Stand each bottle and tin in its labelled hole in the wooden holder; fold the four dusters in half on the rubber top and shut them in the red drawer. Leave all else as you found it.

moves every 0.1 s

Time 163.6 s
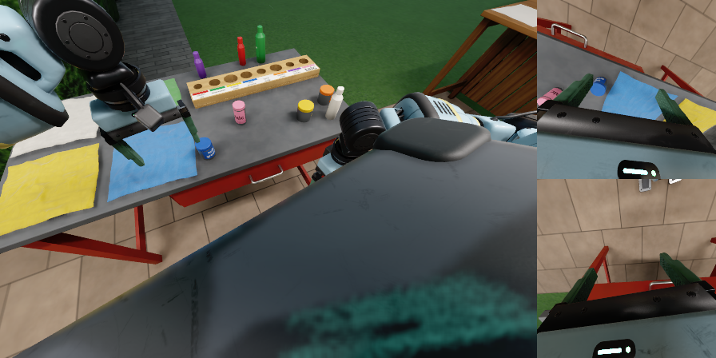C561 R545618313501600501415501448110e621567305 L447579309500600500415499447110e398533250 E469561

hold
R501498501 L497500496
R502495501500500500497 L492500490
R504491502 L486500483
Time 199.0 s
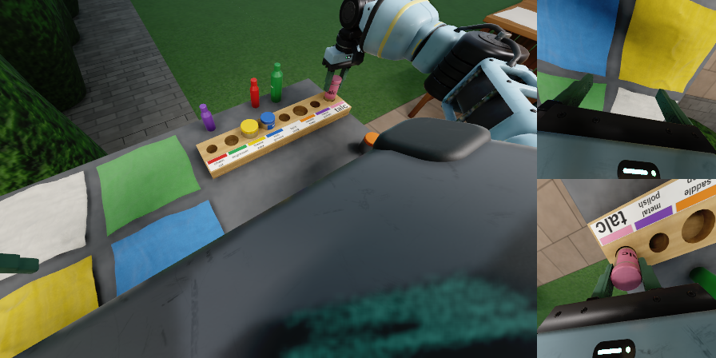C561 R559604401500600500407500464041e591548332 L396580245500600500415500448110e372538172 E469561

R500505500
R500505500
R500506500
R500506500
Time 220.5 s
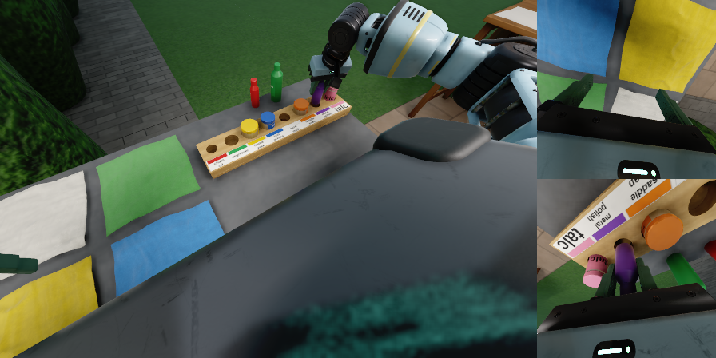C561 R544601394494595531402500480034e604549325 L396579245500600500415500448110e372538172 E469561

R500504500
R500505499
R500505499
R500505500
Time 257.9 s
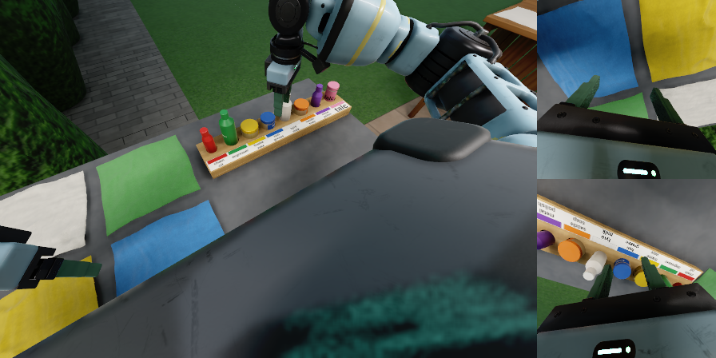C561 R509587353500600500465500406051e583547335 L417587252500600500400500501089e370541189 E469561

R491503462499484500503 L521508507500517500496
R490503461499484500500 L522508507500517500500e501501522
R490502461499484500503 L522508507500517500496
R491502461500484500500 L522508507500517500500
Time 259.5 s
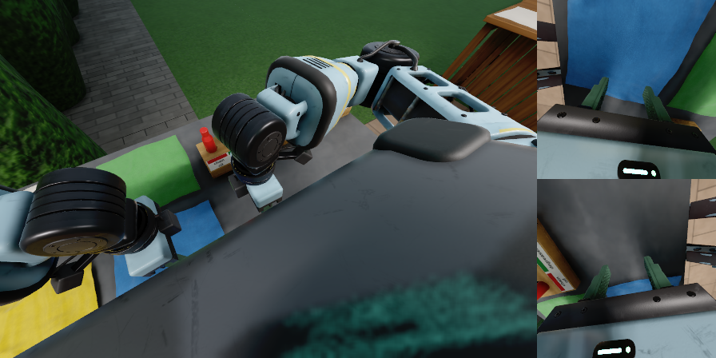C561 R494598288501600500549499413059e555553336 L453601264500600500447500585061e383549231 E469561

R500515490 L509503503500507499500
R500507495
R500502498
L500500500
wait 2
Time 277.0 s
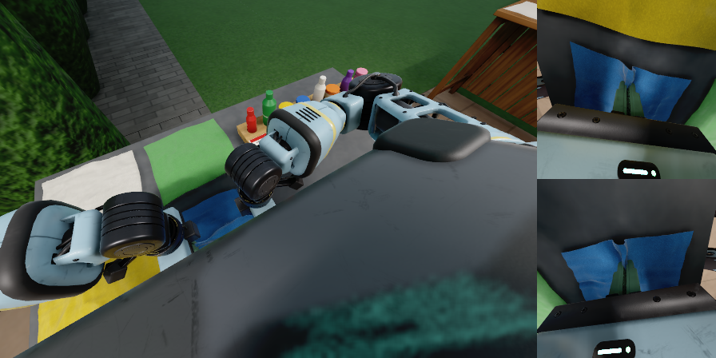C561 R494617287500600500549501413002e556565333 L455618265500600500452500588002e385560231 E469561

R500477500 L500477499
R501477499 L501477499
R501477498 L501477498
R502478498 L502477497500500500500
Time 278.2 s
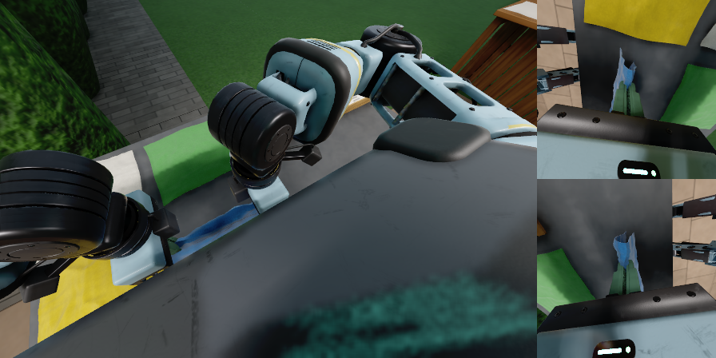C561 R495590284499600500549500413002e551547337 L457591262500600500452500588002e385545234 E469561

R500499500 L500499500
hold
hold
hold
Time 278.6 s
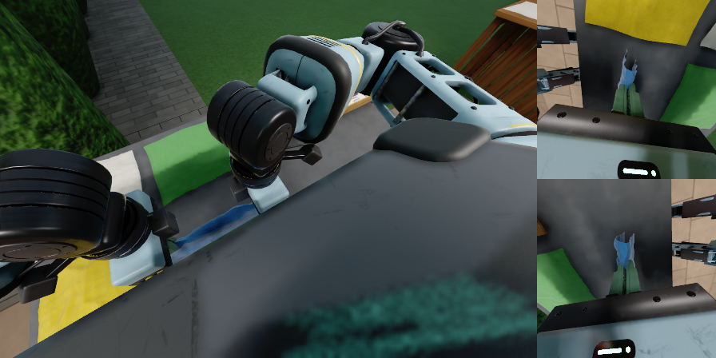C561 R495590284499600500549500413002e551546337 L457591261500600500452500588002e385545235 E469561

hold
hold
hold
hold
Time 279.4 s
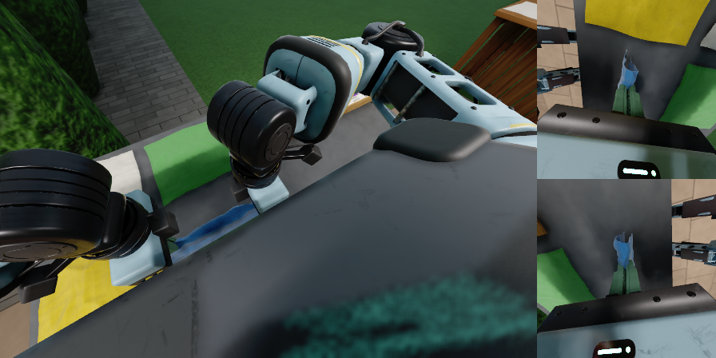C561 R495590284499600500549500413002e551546337 L457591262500600500452500587002e385545235 E469561

hold
hold
hold
hold
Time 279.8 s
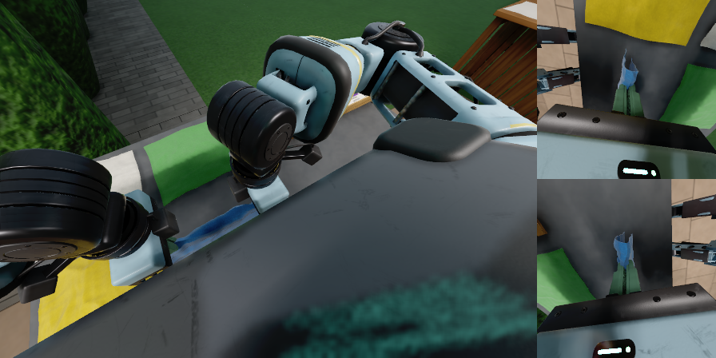C561 R495590284499600500549500413002e551546337 L457591261500600500452500587002e385545234 E469561

hold
hold
hold
hold
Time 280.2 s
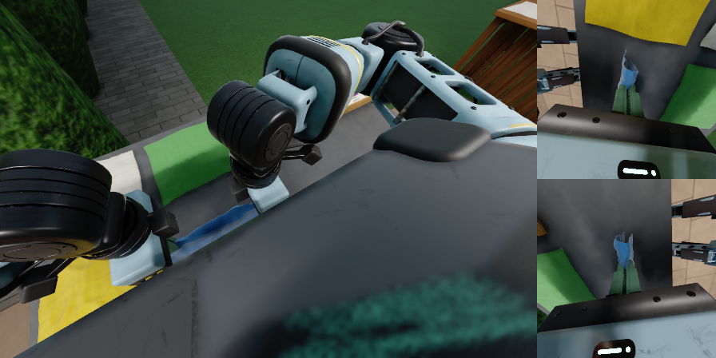C561 R495590284499600500549500413002e551546337 L457591262500600500452500587002e385545234 E469561

hold
hold
hold
hold
R499501503499500499500 L498501503499500499500
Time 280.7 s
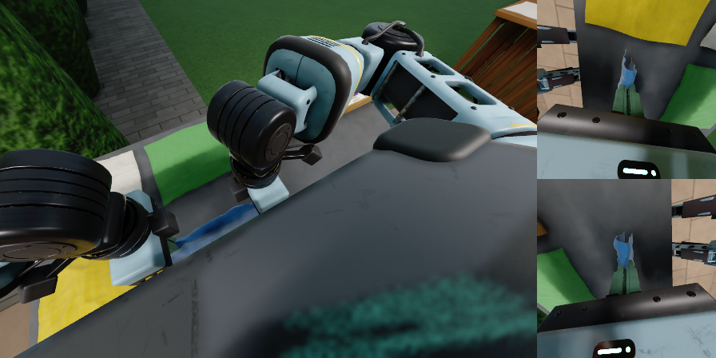C561 R495590284499600500549500413002e551546337 L457591262500600500452500587002e385545235 E469561

R497503506498500498500 L496503506498500499500
R494505509496500498500 L494505509496500498500
R493507511495500497500 L493507511495500497500
R492509513494500497500 L492509513494500496500
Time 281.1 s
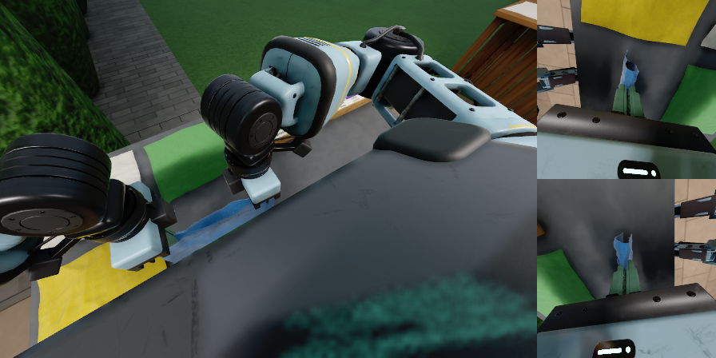C561 R493592288503600495548494413002e553548337 L455593265504600495452506587002e384547233 E469561

R491511514494500496500 L492511514494500496500
R492512514494500496500 L492512514494500496500
R492513514494500496500 L492513513494500496500
R492513514494500496500 L492513513494500496500
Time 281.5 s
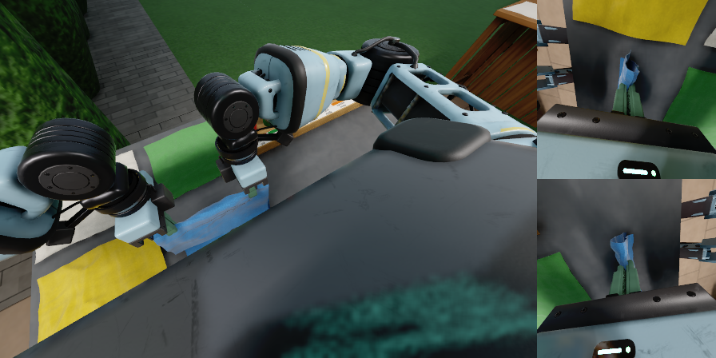C561 R490597294509598485548482414002e554552336 L451598271510598485452518586002e384551233 E469561

R492513513494500496500 L492513513493500497500
R492514512494500497500 L492514513494500497500
R493514512494500497500 L493514512494500496500
R493515512494501496500 L493515512494500496500
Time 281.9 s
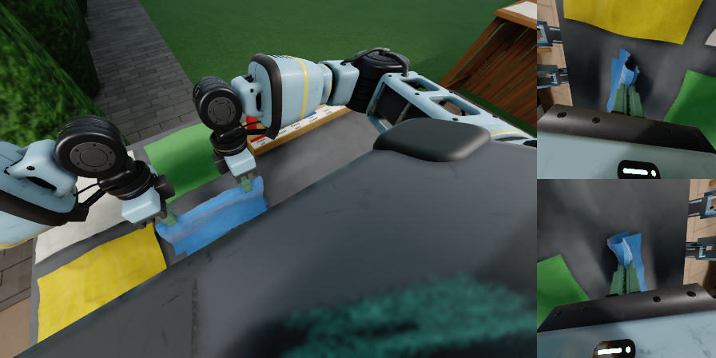C561 R486603300515596475547471416002e552556335 L448604277516596475454529584002e386555234 E469561

R493515512494501496500 L493515512494500497500
R493515511494500497500 L493515511494500497500
R493516511495500497500 L493515511494500496500
R493516511495500497500 L493516511494500496500
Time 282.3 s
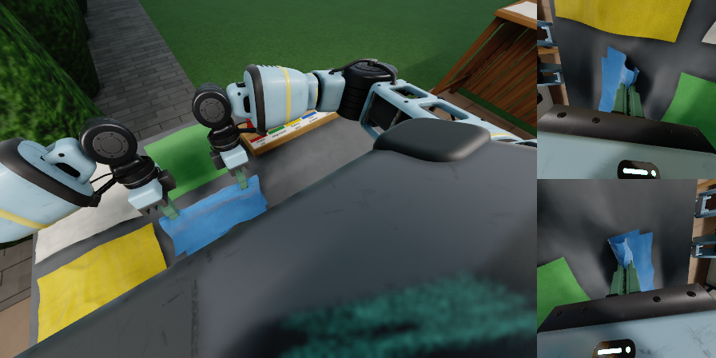C561 R484609304519593467544462419002e549560334 L445610281520592467455538581002e389559237 E469561

R494515511494500497500 L493516510495500497500
R495514510495500497500 L495514509495500497500
R495511508496500497500 L496511508496500497500
R496508505497500498500 L496508506497500498500
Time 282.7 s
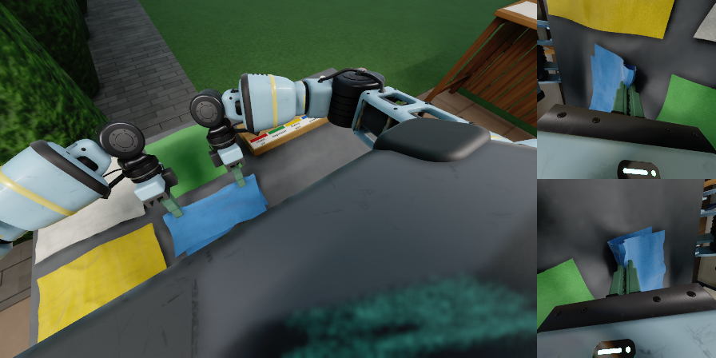C561 R481616309524588459542453423002e544564332 L442617286526588459458548577002e392562240 E469561

R498506504498500498500 L497506504498500499500
R499503502499500499500e497498500
hold
hold
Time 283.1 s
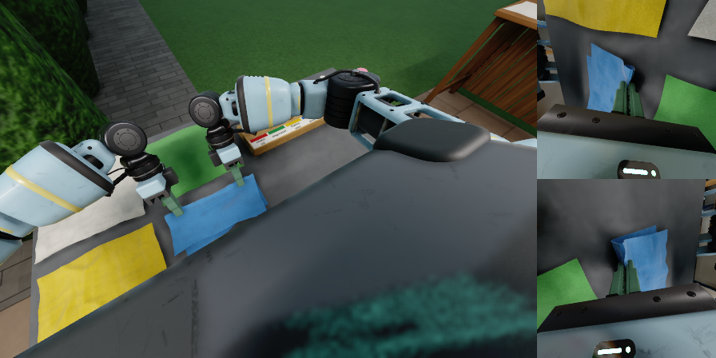C561 R480618310526587457541450424002e543563332 L441618287526587458459550576002e393563241 E469561

hold
R500500500500500500524 L500500500499500500524
hold
L500500500500500500500
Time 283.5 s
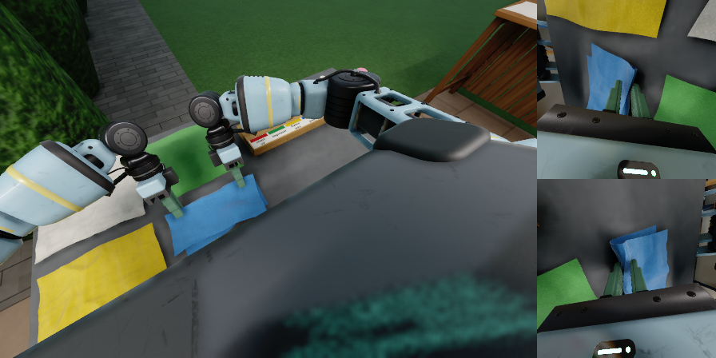C561 R480618310526587458541450424022e543563332 L441618287526586457459550576025e394563241 E469561

hold
R500499500 L500499500
R499494502 L499494503e499493502
R497487506 L496487506
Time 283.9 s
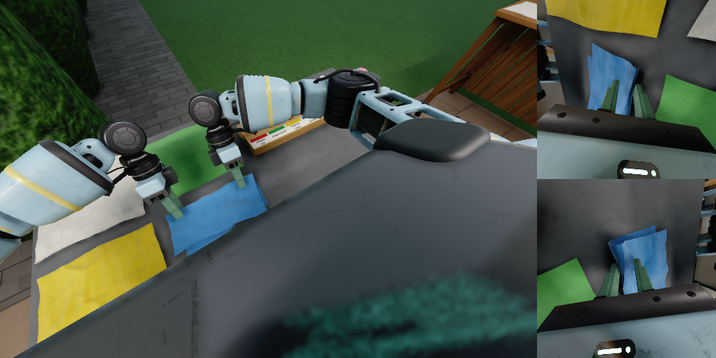C561 R480616310526587457541450424026e543563332 L441617287526587457458550576026e393562241 E469561

R493480511501500501500 L493480511501500501500
R489477517503499502506 L491477516503500502507
R484482526507499504500 L486481525508499504500
R479490533511499507510 L481489532511499507506
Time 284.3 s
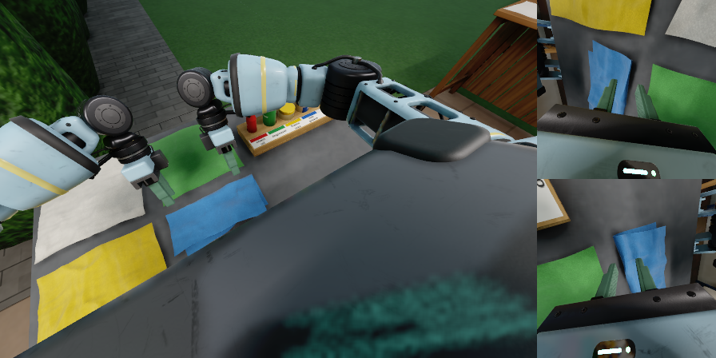C561 R475608318523590462543456421032e540557333 L437608295523590463456544579033e394556244 E469561

R477494536513499509500e490483501 L479493536513499509500
R477495538514498509506 L480494537514499509506
R476495538514498509500 L479494537514498509500e505486508
R476495537514499509504 L479494536514498509504e505487507
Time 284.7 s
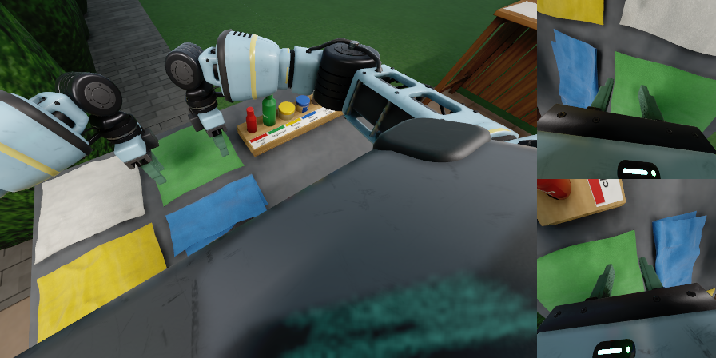C561 R465605334511598482550479416044e535551333 L427606311511598482450521584045e396550248 E469561

R479495532512499508500 L482495531512499508500e504490505
R483496526510499506500 L486496525510500506500
R488498520508499504500 L490496519507499504500
R491497514506500504500 L492496514505499503500
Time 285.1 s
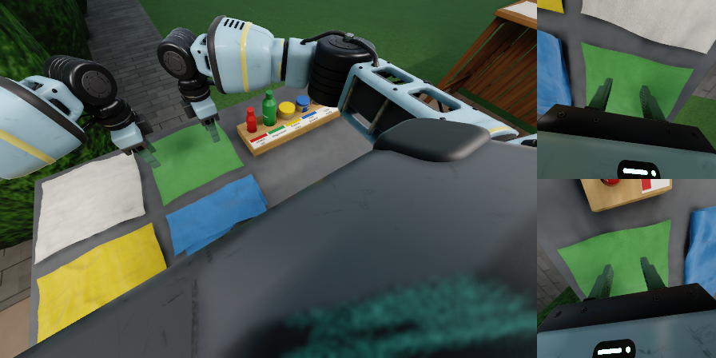C561 R457603346502600497552496415048e532549332 L421603323502600497448504585049e398547250 E469561

R495499507 L496499507503500502500
R499500503501500501503
R500500500
hold
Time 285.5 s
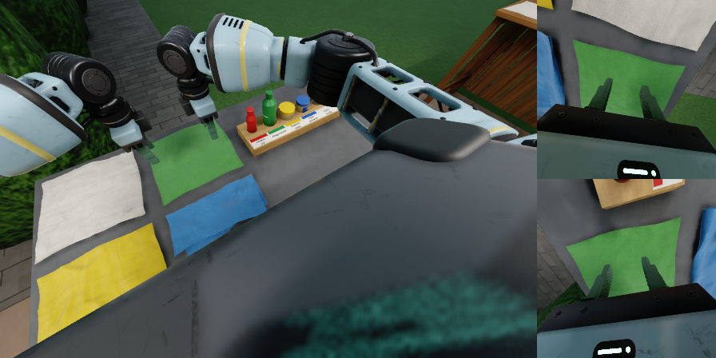C561 R456603348500600500552500415051e532548332 L420603324500600499448501585049e398547250 E469561

hold
hold
R499504501 L499504501
R498509502 L499509502500499500500
R497514503500499500500 L499515504
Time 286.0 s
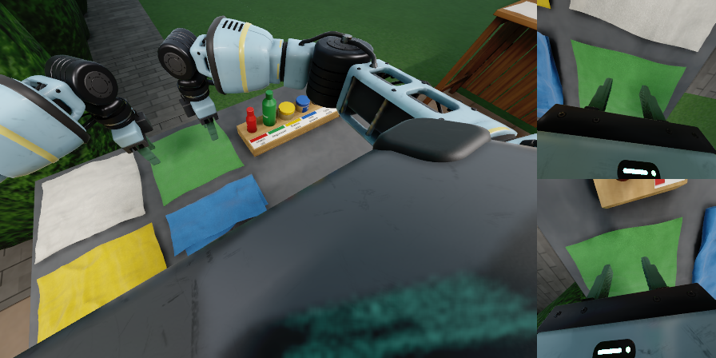C561 R456605349500600500552500415051e531549331 L419605325500600499447501585049e399548250 E469561

R496518504 L498518505500499500500
R496521505500499500500 L497521506
R496522505501498500500 L498524506501499501500
R497520504 L498522504
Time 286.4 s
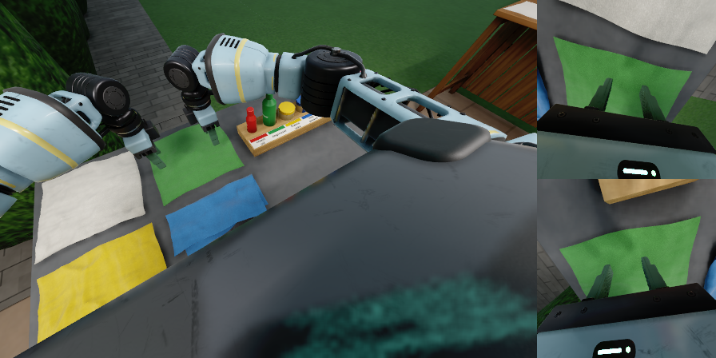C561 R454614351500600500554500416051e528554330 L418614327500600500446500584049e402553252 E469561

R498516502 L499517502500499500500
R499513500 L500512501
R500509500 L500509501
R500504500 L500505500
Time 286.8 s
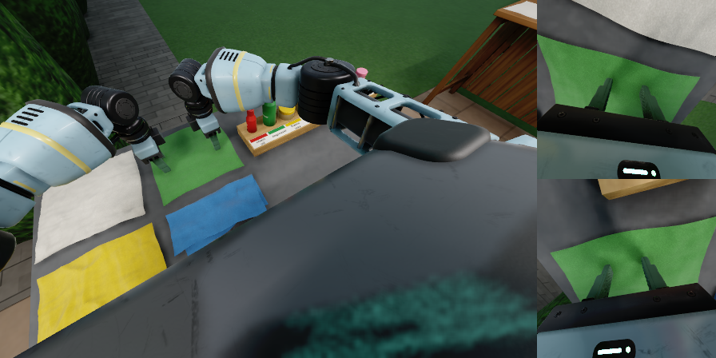C561 R453619351500600500554500416051e527557328 L418620328500600500445500584049e403556253 E469561

hold
hold
hold
R501501501 L500501500
R500503501 L500503500
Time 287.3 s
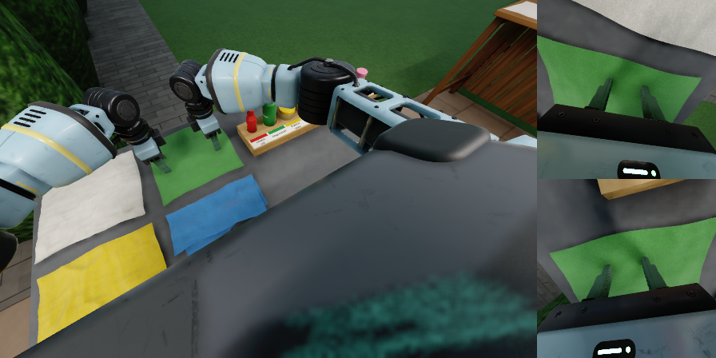C561 R454620351500600500554500416051e527557328 L418621328500600500445500584049e403556252 E469561

R500504500 L500504500
R500504499 L500504500
R500504500500500500497 L500504500
R500505500 L500505500
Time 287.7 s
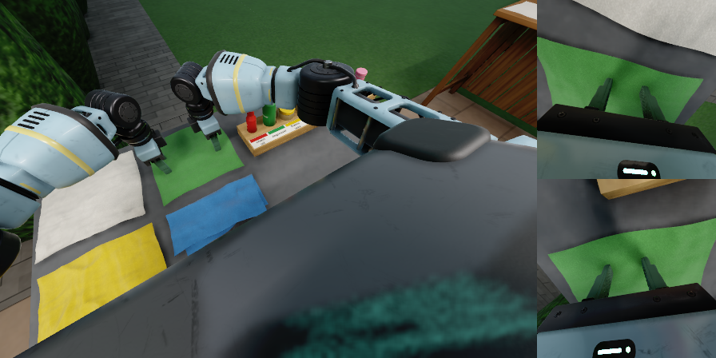C561 R453621351500600500554500416051e527557328 L418622328500600500446500584049e403557253 E469561

hold
L500506500
hold
hold
R500505500500500500490 L500505500500500500490
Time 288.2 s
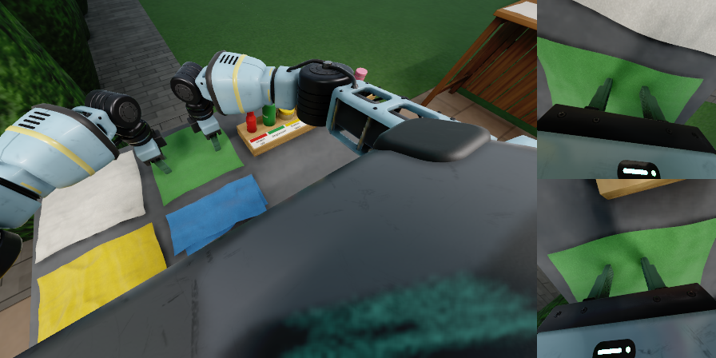C561 R453621351500600500554500416043e526558328 L418622328500600500446500584047e404557253 E469561

R500505500500500500490 L500505500500500500490
R500504501500500500490
hold
L499504500500500500490
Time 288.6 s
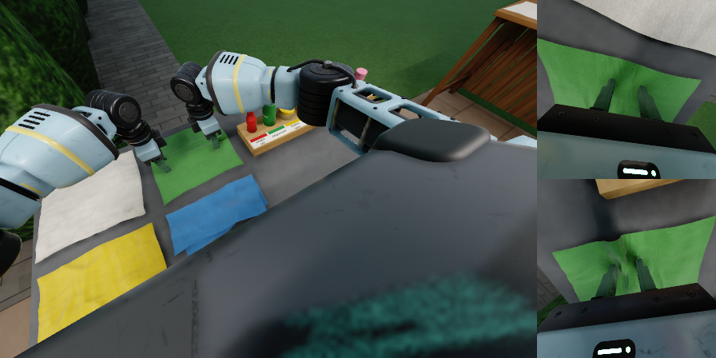C561 R453621351500600500554500416032e526558328 L418622328500600500446500584039e403557253 E469561

L499504500500500500490
hold
hold
R500505501500500500490 L499504501500500500490
R500504501500500500490 L499505501500500500490
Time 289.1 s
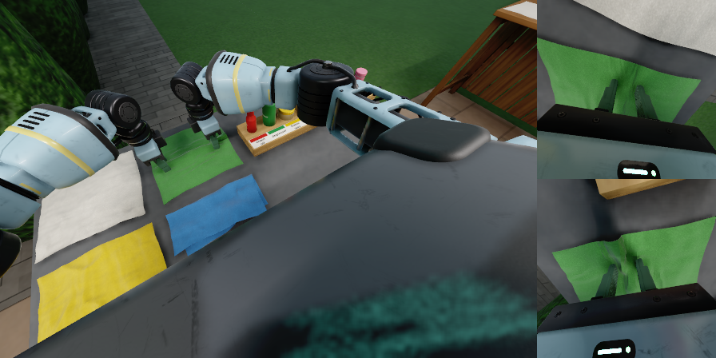C561 R453621351500600500554500416029e526558328 L418622328500600500446500584031e403557253 E469561

hold
R500505501 L500505500
R500505501500500500490 L500504500500500500490
R500505501500500500490
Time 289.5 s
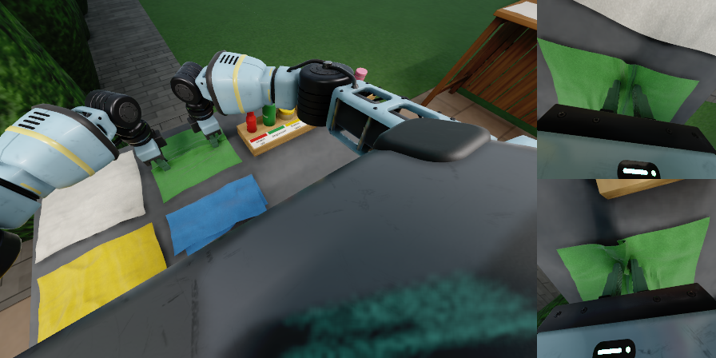C561 R453621351500600500554500416015e526558328 L418622328500600500446500584022e403557253 E469561

L499505500
R500504501
R500504501500500499493 L499505500500500500493
R500504501500500499493 L499505500500500500493
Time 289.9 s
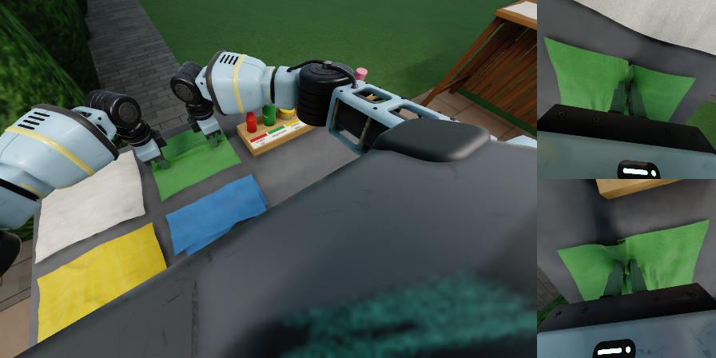C561 R453621351500600500554500416010e526558328 L418622328500600500446500584006e403557253 E469561

R500505500500500500495
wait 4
R501504501 L499504500
hold
L499505501
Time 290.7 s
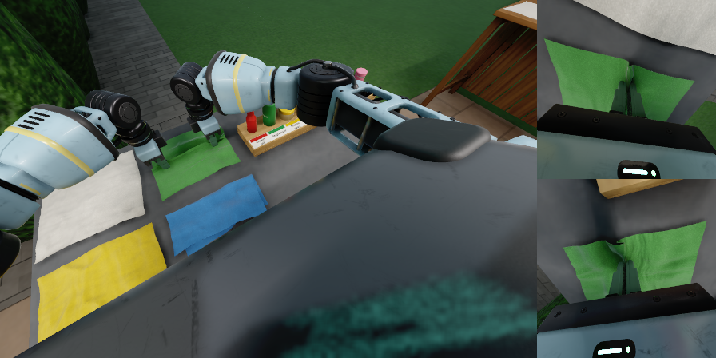C561 R453621351500600500554500416003e527558328 L418622328500600500446500584006e403557253 E469561

R501505500
L499504500
hold
L499505500500500500495
hold
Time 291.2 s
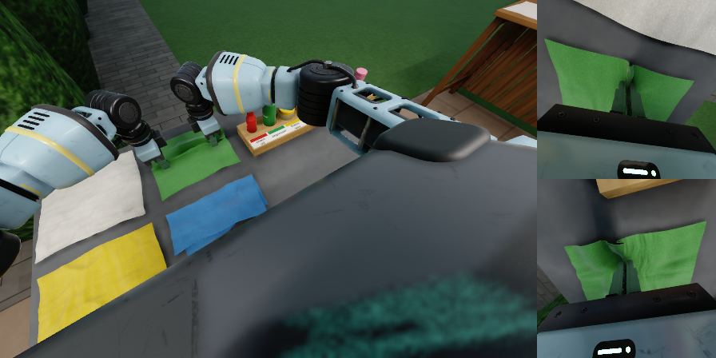C561 R453621351500600500554500416003e527558328 L418622328500600500446500584002e403557253 E469561

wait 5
L499504500
hold
hold
L499505501
hold
hold
hold
L499504500
